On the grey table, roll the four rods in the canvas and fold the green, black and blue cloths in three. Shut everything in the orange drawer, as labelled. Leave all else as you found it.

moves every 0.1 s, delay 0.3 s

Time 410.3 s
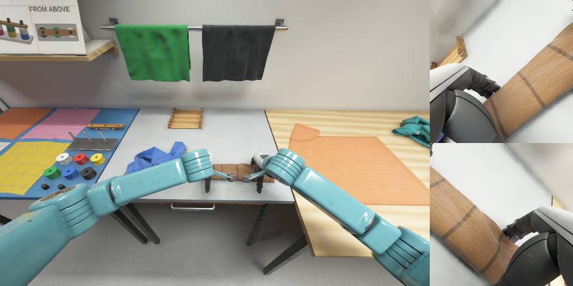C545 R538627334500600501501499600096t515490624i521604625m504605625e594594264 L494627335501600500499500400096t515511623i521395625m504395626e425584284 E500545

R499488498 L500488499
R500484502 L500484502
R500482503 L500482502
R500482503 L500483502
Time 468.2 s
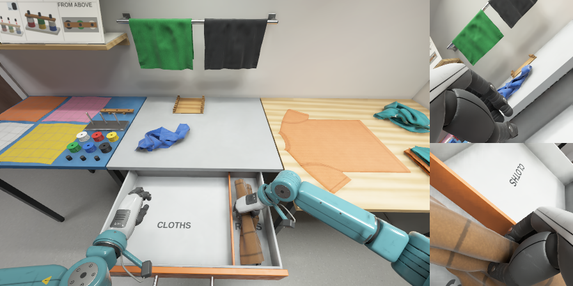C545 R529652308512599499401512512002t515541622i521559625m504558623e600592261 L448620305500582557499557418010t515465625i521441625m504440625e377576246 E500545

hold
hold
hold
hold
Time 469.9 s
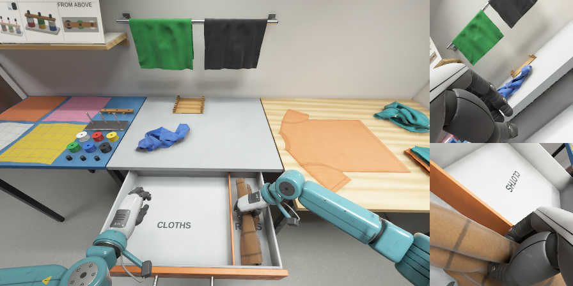C545 R529650307504600496401504511003t515541623i521559625m504557623e601591260 L448620305500582557499557418010t515465625i521441625m504440625e377576246 E500545

R499495500498500509500
R499495500499500509500
R499495500499499509500
R499495500498499509500
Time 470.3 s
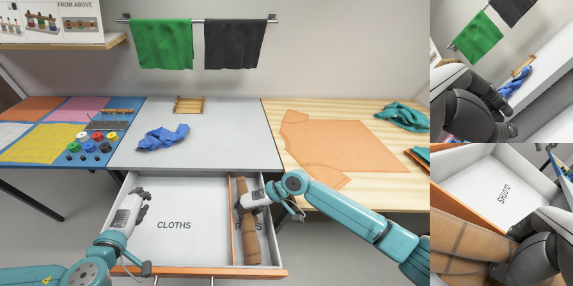C545 R528648307491599491401492511003t515541623i521559625m504557623e602591259 L448620305500582557499557418010t515465625i521441625m504440625e377576246 E500545

R499495500498499509500
R499495500498500509500
R499496500498500509500
R499496500499499508500
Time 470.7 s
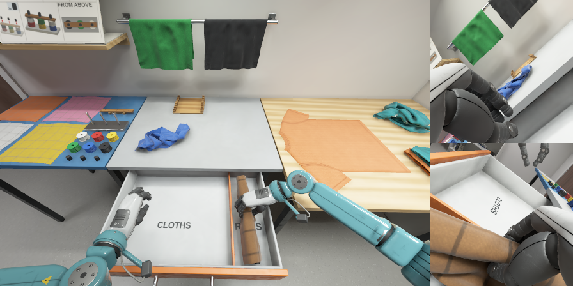C545 R527646307478597488403479510003t515541623i521559625m504557623e603592257 L448620305500582557499557418010t515465625i521441625m504440625e377576246 E500545

R499495500499499508500
R499496500498499509500
R499496500498500509500
R500497500499500505500
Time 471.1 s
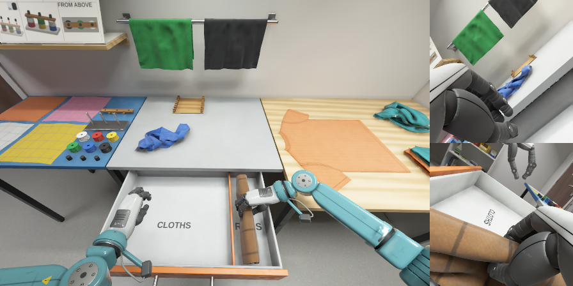C545 R526644307465593486406467510003t515541623i521559625m504557623e602594255 L448620305500582557499557418010t515465625i521441625m504440625e377576246 E500545

hold
hold
hold
hold
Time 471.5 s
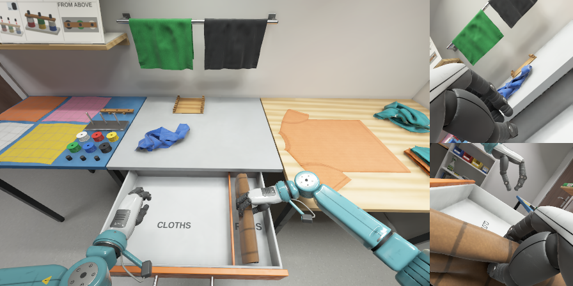C545 R526642307455588484411456511002t515541623i521559625m504557623e601596254 L448620305500582557499557418010t515465625i521441625m504440625e377576246 E500545

hold
hold
hold
hold
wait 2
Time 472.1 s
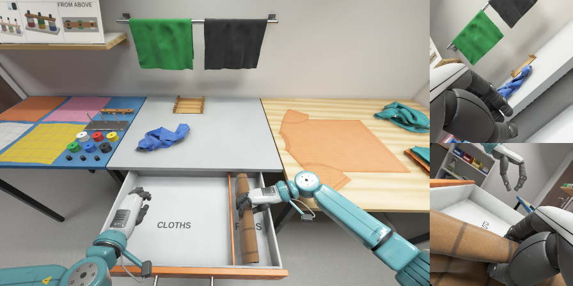C545 R526642307455588484411457510002t515541623i521559625m504557623e601596254 L448620305500582557499557418010t515465625i521441625m504440625e377576246 E500545

hold
hold
hold
hold
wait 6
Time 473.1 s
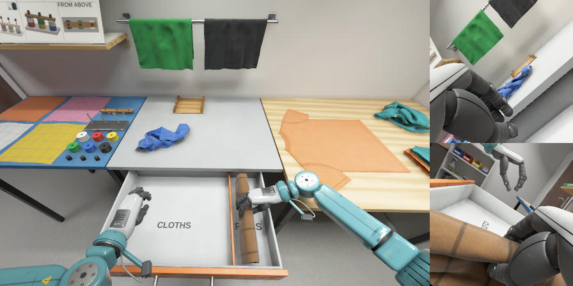C545 R526642307455588484411457510002t515541623i521559625m504557623e601595254 L448620305500582557499557418010t515465625i521441625m504440625e377576246 E500545

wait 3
R499497500500500501500
R497495500499500503500
R497494500499499503500
R498494500499499503500
R498493500
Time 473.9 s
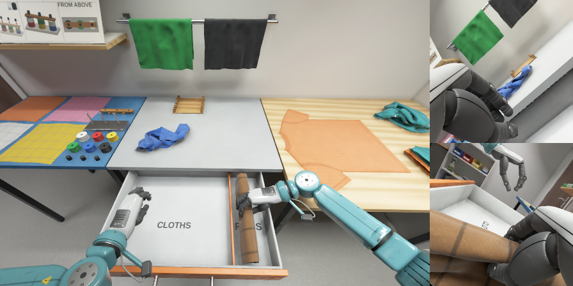C545 R525642307455588484411456510002t515541623i521559625m504557623e601596254 L448620305500582557499557418010t515465625i521441625m504440625e377576246 E500545

R497493500499500502500
R497493501499499503500
R498494501500499504500
R498494500500500504500
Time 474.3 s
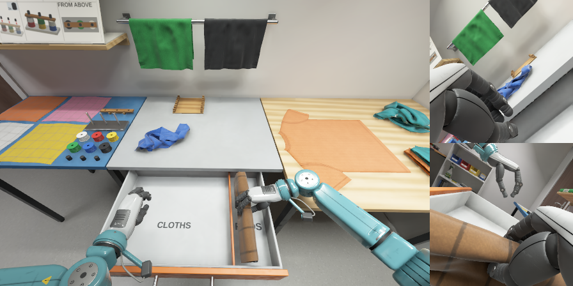C545 R524639307451586482413452510002t515541623i521559625m504557623e600596255 L448620305500582557499557418010t515465625i521441625m504440625e377576246 E500545

R498494499499500504500
R497493500499499504500
R497494500500499503500
R499496500500500502500
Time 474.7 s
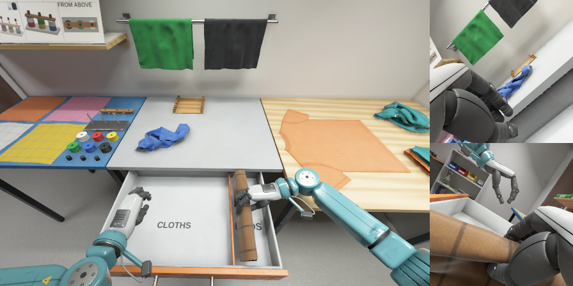C545 R523636307447583482415448510002t515541623i521559625m504557623e599596255 L448620305500582557499557418010t515465625i521441625m504440625e377576246 E500545

hold
hold
hold
hold
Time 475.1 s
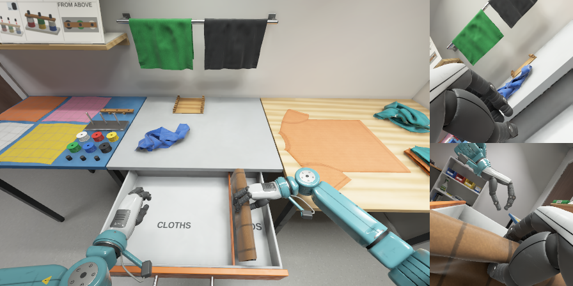C545 R522634307444580481418444510002t515541623i521559625m504557623e598597255 L448620305500582557499557418010t515465625i521441625m504440625e377576246 E500545

R500500500
hold
hold
R500500500
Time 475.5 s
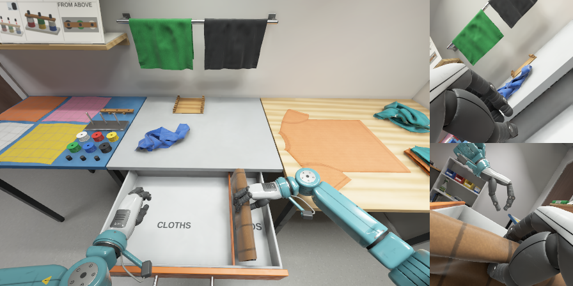C545 R522634307443580481418444510002t515541623i521559625m504557623e598597255 L448620305500582557499557418010t515465625i521441625m504440625e377576246 E500545

hold
hold
hold
hold
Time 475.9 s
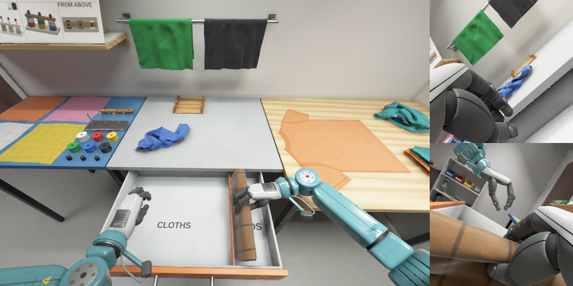C545 R522634307443580481418444510002t515541623i521559625m504557623e598597255 L448620305500582557499557418010t515465625i521441625m504440625e377576246 E500545

hold
hold
hold
hold
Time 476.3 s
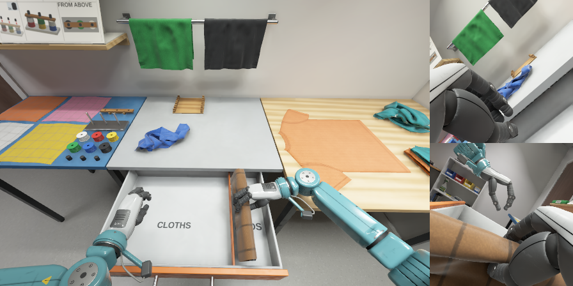C545 R522634307443580481418444510002t515541623i521559625m504557623e598597255 L448620305500582557499557418010t515465625i521441625m504440625e377576246 E500545

hold
hold
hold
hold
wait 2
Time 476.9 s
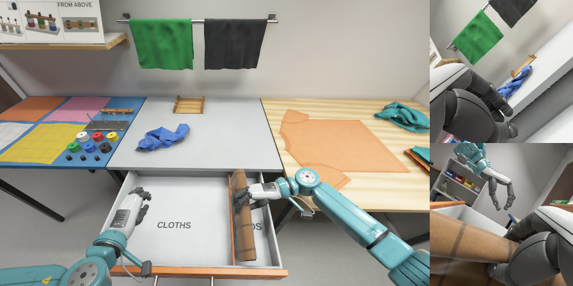C545 R522634307443580481418444510002t515541623i521559625m504557623e598597255 L448620305500582557499557418010t515465625i521441625m504440625e377576246 E500545

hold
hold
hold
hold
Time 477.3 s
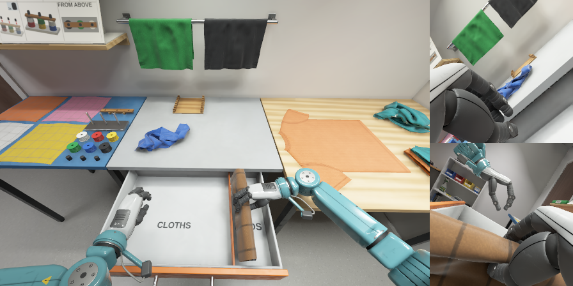C545 R522634307443580481418444510002t515541623i521559625m504557623e598597255 L448620305500582557499557418010t515465625i521441625m504440625e377576246 E500545

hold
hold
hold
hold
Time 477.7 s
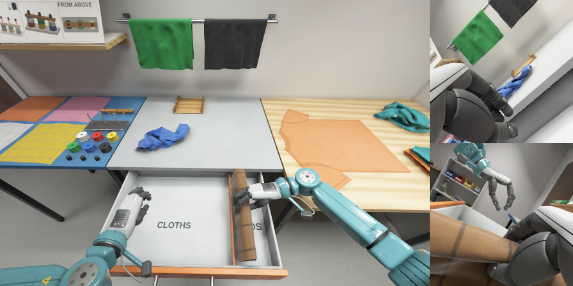C545 R522634307443580481418444510002t515541623i521559625m504557623e598597255 L448620305500582557499557418010t515465625i521441625m504440625e377576246 E500545

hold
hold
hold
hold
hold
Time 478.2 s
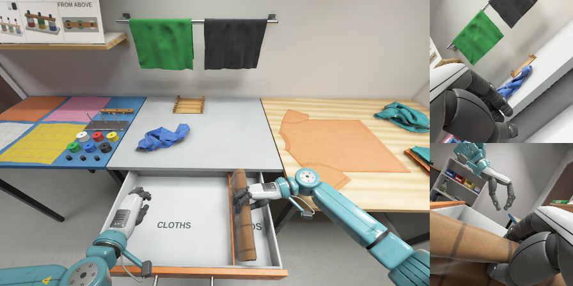C545 R522634307443580481418444510002t515541623i521559625m504557623e598597255 L448620305500582557499557418010t515465625i521441625m504440625e377576246 E500545

R500500500
R500503500
R500507500
R500508500501500500500
R500508500
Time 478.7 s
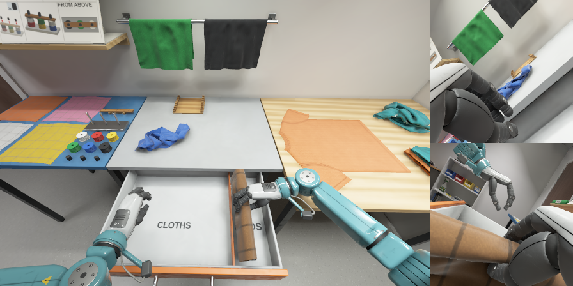C545 R522634307443580481418444510002t515541623i521559625m504557623e598597255 L448620305500582557499557418010t515465625i521441625m504440625e377576246 E500545

R500508500
R500508499
R500508500501501499500
R501506500e502499500
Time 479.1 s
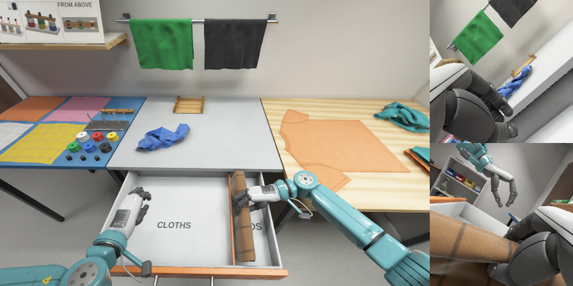C545 R522638307443580481418444509002t515541623i521559625m504557623e597598255 L448620305500582557499557418010t515465625i521441625m504440625e377576246 E500545

R504504500
R506502500500500498500
R506500500
R506500500500500498500
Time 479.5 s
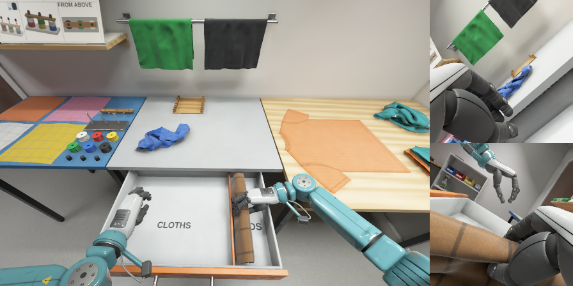C545 R522641307444581483417445510002t515541623i521559625m504557623e596598254 L448620305500582557499557418010t515465625i521441625m504440625e377576246 E500545

R507500500500501498500
R507500500500501498500
R507500500500500498500
R506501500500500498500
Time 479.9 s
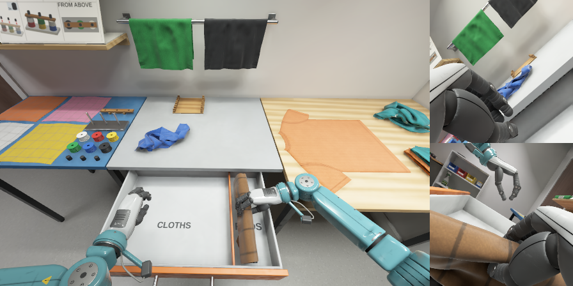C545 R525642307446582483416447510002t515541623i521559625m504557623e598597254 L448620305500582557499557418010t515465625i521441625m504440625e377576246 E500545

R506501500501500497500
R506501500501500496500
R504502500500500495500
R502502499500501493500
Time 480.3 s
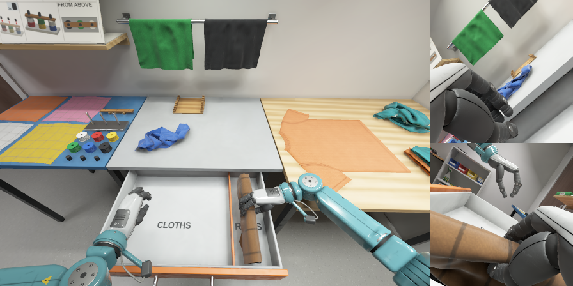C545 R528642307448584483414449510002t515541623i521559625m504557623e600597254 L448620305500582557499557418010t515465625i521441625m504440625e377576246 E500545

R502502499500501491500
R503502499501500491500
R503503500501500491500
R502503500501501491500
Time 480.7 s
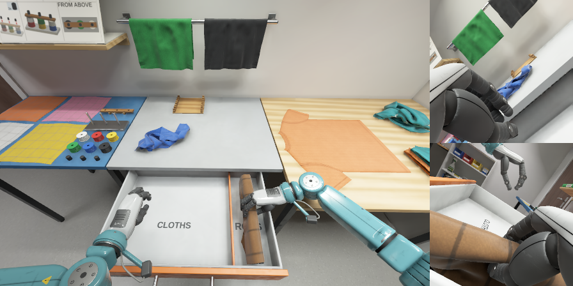C545 R530644307456588484410457511002t515541623i521559625m504557623e602595254 L448620305500582557499557418010t515465625i521441625m504440625e377576246 E500545

R502503499500501491500
R503502499500501492500
R501501500500500495500
hold
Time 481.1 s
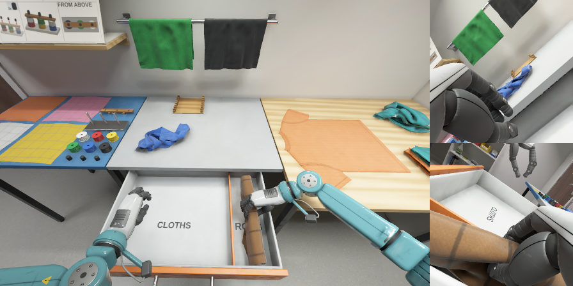C545 R531645307469594485405470511002t515541623i521559625m504557623e604593254 L448620305500582557499557418010t515465625i521441625m504440625e377576246 E500545

R500499500500500500500
hold
hold
hold
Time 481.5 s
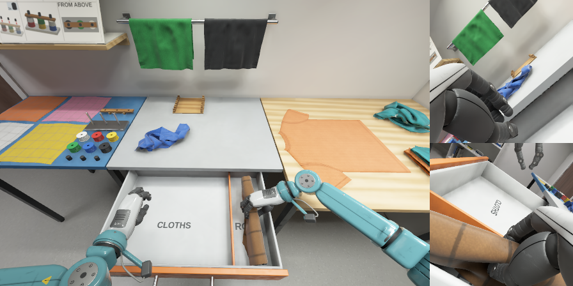C545 R532646307475596485404476511002t515541623i521559625m504557623e604592255 L448620305500582557499557418010t515465625i521441625m504440625e377576246 E500545

hold
hold
hold
hold
hold
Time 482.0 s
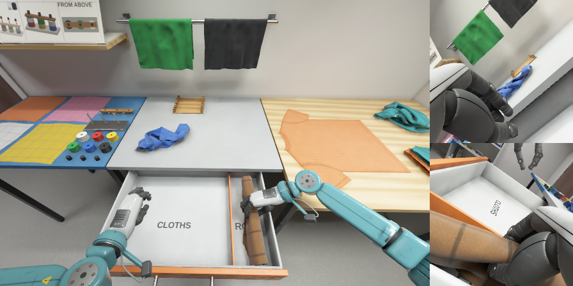C545 R532646307474596485404476511002t515541623i521559625m504557623e605592255 L448620305500582557499557418010t515465625i521441625m504440625e377576246 E500545

hold
hold
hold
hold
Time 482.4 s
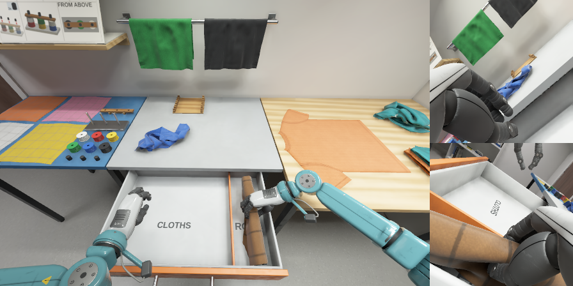C545 R532646307474596485404476511002t515541623i521559625m504557623e605592255 L448620305500582557499557418010t515465625i521441625m504440625e377576246 E500545

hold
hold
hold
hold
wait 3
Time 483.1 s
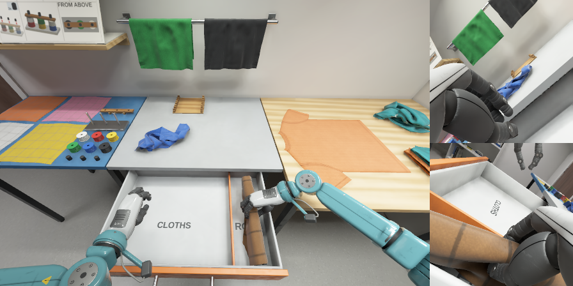C545 R532646307474596485404476511002t515541623i521559625m504557623e605592255 L448620305500582557499557418010t515465625i521441625m504440625e377576246 E500545

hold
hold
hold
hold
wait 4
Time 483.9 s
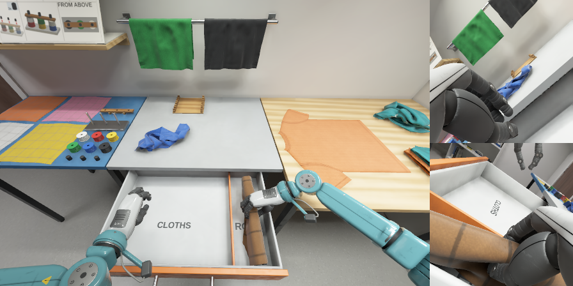C545 R532646307474596485404476511002t515541623i521559625m504557623e605592255 L448620305500582557499557418010t515465625i521441625m504440625e377576246 E500545

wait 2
R500500499500500499500
R500502499501500496500
R500504499502500493500
R500505500503500493500
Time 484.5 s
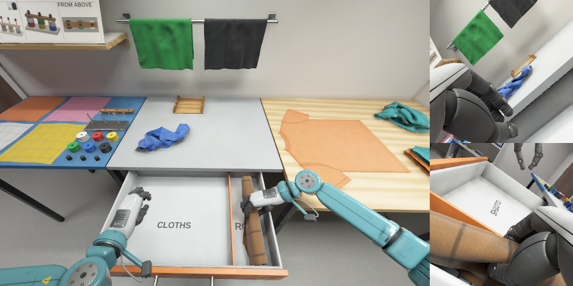C545 R532646307474596485404476511002t515541623i521559625m504557623e605592255 L448620305500582557499557418010t515465625i521441625m504440625e377576246 E500545

R500504500503500493500
R501504499502500492500
R501504499502500492500e501496505
R500504499502500493500e501496505
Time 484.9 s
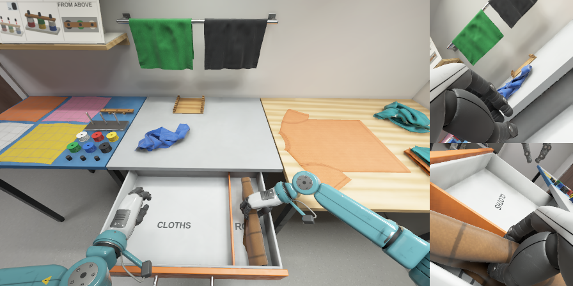C545 R532648306482598488402483511002t515541623i521559625m504557623e605591256 L448620305500582557499557418010t515465625i521441625m504440625e377576246 E500545

R500504499503500494500
R500504500503499495500
R500504500503499496500
R499504499502499496500
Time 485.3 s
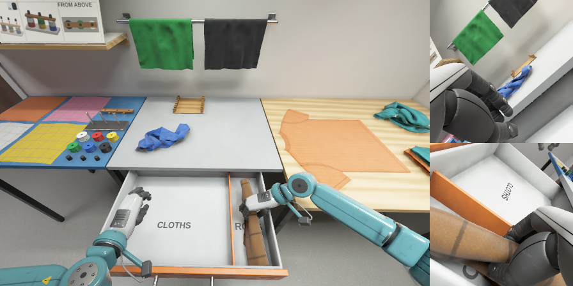C545 R533650306493599491401494510002t515541622i521559625m504557623e605590258 L448620305500582558499558418010t515465625i521441625m504440625e377576246 E500545

R499504498502499496500
R499504499503499496500
R500504499502500497500
R500499500500500500500
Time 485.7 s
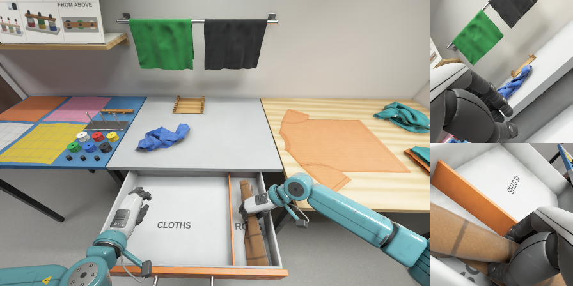C545 R533652306500600495400501509002t515541622i521559625m504557623e605590258 L448620305500582557499557418010t515465625i521441625m504440625e377577246 E500545

R501499500498500502500
hold
hold
hold
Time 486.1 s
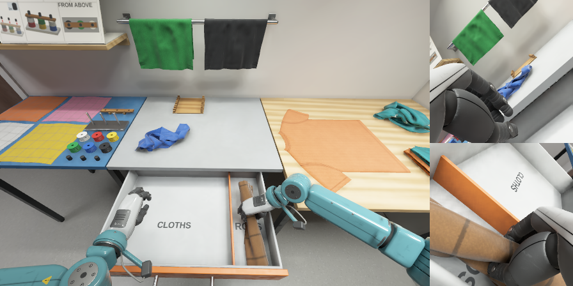C545 R533652306504600498400504508002t515541622i521559625m504558623e604590258 L448620305500582558499558418010t515465625i521441625m504440625e377577246 E500545

hold
hold
hold
hold
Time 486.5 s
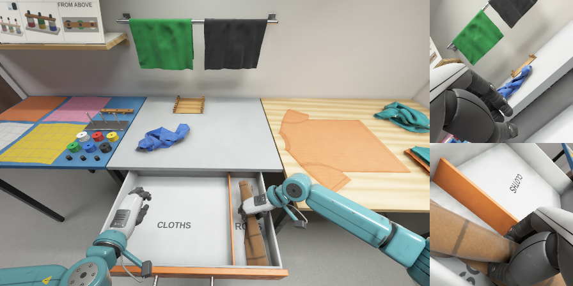C545 R533652306502600496400502508002t515541622i521559625m504558623e604590258 L448620305500582557499557418010t515465625i521441625m504440625e377577246 E500545

hold
hold
hold
R500500499
R500500498
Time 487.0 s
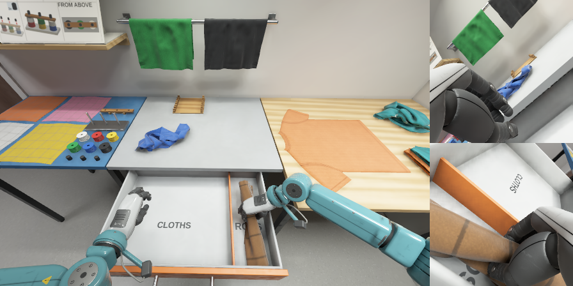C545 R533652306502600496400502508002t515541622i521559625m504558623e604590258 L448620305500582558499558418010t515465625i521441625m504440625e377576246 E500545

R500500497
R499500497500499499500
R499500496
R499500496
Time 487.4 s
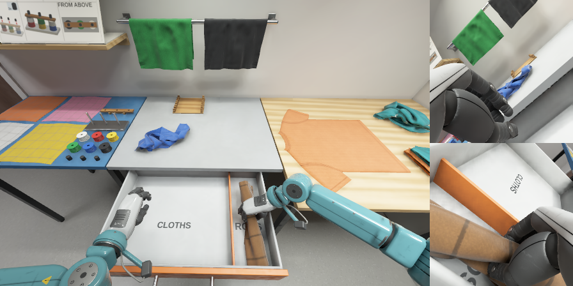C545 R533652305502600496400503509002t515541622i521559625m504558623e605590258 L448620305500582557499557418010t515465625i521441625m504440625e377576246 E500545

R500500496500499499500
R500500496
R499500496501499499500
R499500496
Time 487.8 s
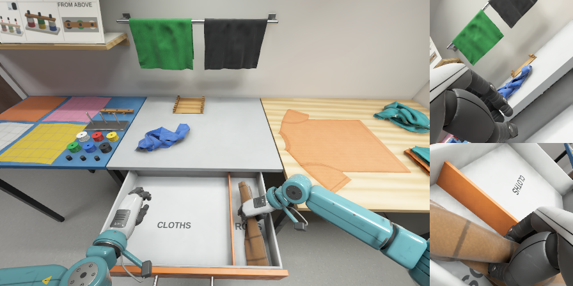C545 R532652304503600497400503508001t515542622i520558625m504558623e605590258 L448620305500582557499557418010t515465625i521441625m504440625e377576246 E500545

R499499496
R500500496500499500500
R500500497
hold
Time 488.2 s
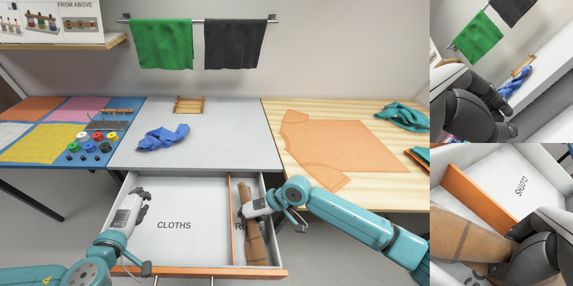C545 R532652303505600497400505506001t515542622i520558625m504558623e605590257 L448620305500582557499557418010t515465625i521441625m504440625e377576246 E500545

hold
R500500501500500499500
R499500503500501499500
R499500505500502499500
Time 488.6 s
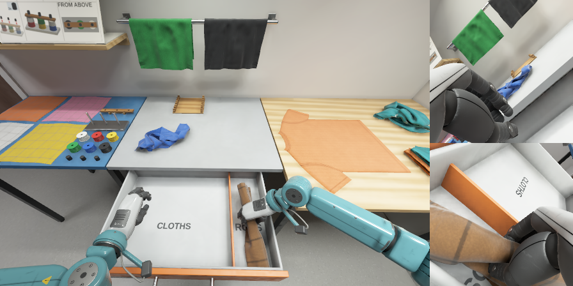C545 R532652302505600497400505506001t515542622i520558625m504558623e605590257 L448620305500582557499557418010t515465625i521441625m504440625e377576246 E500545

R500500506501503499500
R500499506
R499499506500502499500
R499500506500502499500
